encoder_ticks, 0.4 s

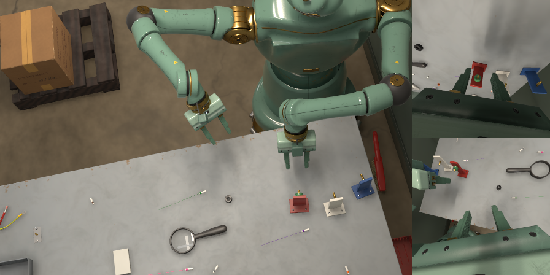R joints 17 111 21 120 -81 72 -14, 505 -314 209, 44 35 -83, 51 -86 -9, 46. L joints 121 -3 -88 81 -139 110 -131, 583 -88 119, 43 0 -90, -1 100 0, 46. Torso joints 148. Base. Camera 1165 -164 1818, -37 -11 -92, 2 99 -13
2242,3309,2287,3413,1130,2866,1890,46,3419,2012,1044,2968,463,3300,555,46,148,0,0,2048

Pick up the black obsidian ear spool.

1982,3497,2355,3298,1108,2703,2118,46,3419,2011,1044,2967,464,3301,554,46,148,0,0,2048
